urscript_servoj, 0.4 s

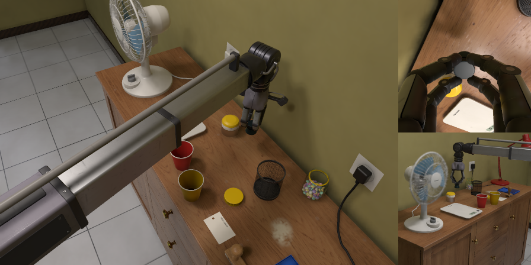R joints 73 225 227 0 -90 161, 318 -893 115, 0 0 -100, -58 81 0, 6, tips 19 -11 146, 18 11 146, -18 11 146, -18 -12 146. Torso joints 831. Camera -251 -362 868, 59 -35 -73, -50 -87 0
servoj([1.2794, 0.225, 0.227, 0.0009, -1.5684, 2.8138])
rq_move(243)
set_thumb([0.019, -0.011, 0.146])
set_index([0.018, 0.011, 0.146])
set_middle([-0.018, 0.011, 0.146])
set_ring([-0.018, -0.012, 0.146])
set_torso([0.831])

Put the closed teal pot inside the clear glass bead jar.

rq_move(255)
set_thumb([0.019, -0.007, 0.144])
set_index([0.018, 0.004, 0.143])
set_middle([-0.018, 0.004, 0.144])
set_ring([-0.018, -0.005, 0.143])
set_torso([0.873])
